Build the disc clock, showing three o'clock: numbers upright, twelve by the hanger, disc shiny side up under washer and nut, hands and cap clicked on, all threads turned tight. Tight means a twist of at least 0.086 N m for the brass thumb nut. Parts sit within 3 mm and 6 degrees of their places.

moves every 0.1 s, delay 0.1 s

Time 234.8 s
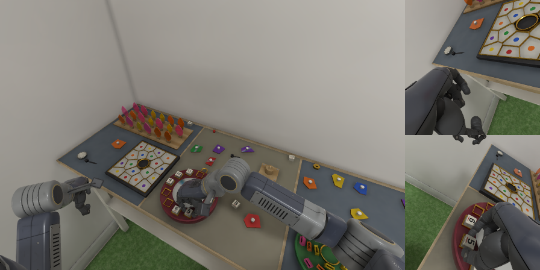C542 R487647323492598485412500548011t515528624i515565625m506545564r490541557l478541551e577610283 L404644330500600500538500407025t516481606i516425607m506456574r490460566l479461560e424635242

hold
hold
R499497500
R499492500
R500488500i500501500m500500502r500499502l500499502
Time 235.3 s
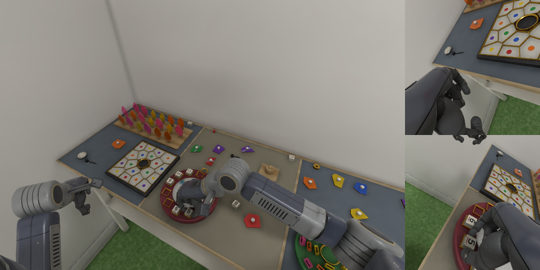C542 R487647323492598485412500548012t515528624i515565625m506545564r490541557l478541551e577610284 L404644330500600500538500407025t516481606i516425607m506456574r490460566l479461560e424635242

R504487501501501500500m500501504r500498503l501497503
R515489504502503499500t500499500m500500505r500499506l501499505e523497488
R527492507503505498500t500495500i499505500m500500504r500500504
R540496509504506497500r500499503l500500503
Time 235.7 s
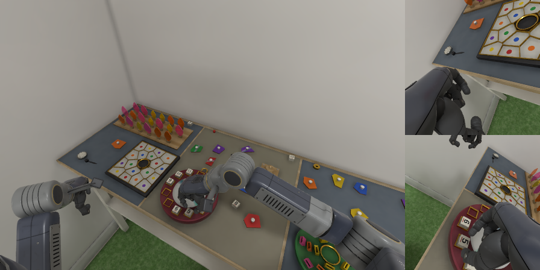C542 R490641324492599486413500550013t515528624i515566625m506545567r490540560l479539554e580608284 L404644330500600500538500407025t516481606i516425607m506456574r490460566l479461560e424635242

R549500511505508496500i500503500m500498504r500500502
R553503513505509496500i500501500m500499504r500500502l500500502e535504461
R551505513505509496500r500500502e532503461
R543508511505507496500m500500502r500500502l501500502e525504464
